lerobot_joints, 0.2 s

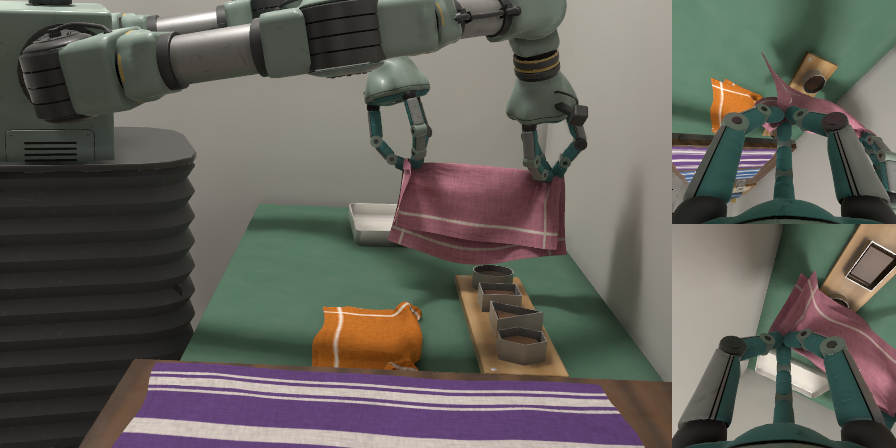R joints 104 35 -99 56 -103 90 19, 689 -303 188, 30 18 -94, -88 44 -20, 2, tips 0 -9 144, 7 4 143, -8 5 143. L joints 100 -9 -85 69 -117 93 86, 516 -216 189, 17 -28 -94, 82 57 -2, 4, tips 0 10 145, 8 -4 144, -9 -5 144. Torso joints 285. Base. Camera 38 -1507 433, 27 93 -24, 96 -27 3
{"right_j1.pos": 104.1, "right_j2.pos": 35.0, "right_j3.pos": -99.3, "right_j4.pos": 56.1, "right_j5.pos": -103.2, "right_j6.pos": 90.0, "right_j7.pos": 18.5, "right_grip.pos": 1, "right_thumb_x.pos": 0.0, "right_thumb_y.pos": -9.0, "right_thumb_z.pos": 143.9, "right_index_x.pos": 7.2, "right_index_y.pos": 4.3, "right_index_z.pos": 142.8, "right_middle_x.pos": -8.4, "right_middle_y.pos": 4.6, "right_middle_z.pos": 143.3, "left_j1.pos": 100.3, "left_j2.pos": -9.2, "left_j3.pos": -84.6, "left_j4.pos": 68.6, "left_j5.pos": -116.6, "left_j6.pos": 93.4, "left_j7.pos": 86.4, "left_grip.pos": 2, "left_thumb_x.pos": 0.0, "left_thumb_y.pos": 10.3, "left_thumb_z.pos": 145.2, "left_index_x.pos": 8.0, "left_index_y.pos": -4.0, "left_index_z.pos": 143.8, "left_middle_x.pos": -8.8, "left_middle_y.pos": -4.7, "left_middle_z.pos": 143.6, "t1.pos": 285.3, "forward.pos": 0.0, "left.pos": 0.0, "turn_left.pos": 0.0}

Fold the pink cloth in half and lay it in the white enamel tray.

{"right_j1.pos": 104.4, "right_j2.pos": 34.3, "right_j3.pos": -99.5, "right_j4.pos": 56.4, "right_j5.pos": -103.5, "right_j6.pos": 90.1, "right_j7.pos": 19.2, "right_grip.pos": 0, "right_thumb_x.pos": 0.0, "right_thumb_y.pos": -1.1, "right_thumb_z.pos": 139.7, "right_index_x.pos": -1.4, "right_index_y.pos": -0.8, "right_index_z.pos": 137.5, "right_middle_x.pos": 1.7, "right_middle_y.pos": -1.2, "right_middle_z.pos": 137.2, "left_j1.pos": 100.1, "left_j2.pos": -8.1, "left_j3.pos": -84.4, "left_j4.pos": 69.8, "left_j5.pos": -116.6, "left_j6.pos": 93.3, "left_j7.pos": 86.7, "left_grip.pos": 0, "left_thumb_x.pos": 0.0, "left_thumb_y.pos": 0.2, "left_thumb_z.pos": 139.8, "left_index_x.pos": -4.3, "left_index_y.pos": 2.5, "left_index_z.pos": 136.7, "left_middle_x.pos": 1.5, "left_middle_y.pos": 0.4, "left_middle_z.pos": 137.6, "t1.pos": 285.3, "forward.pos": 8.6, "left.pos": 23.2, "turn_left.pos": 4.9}
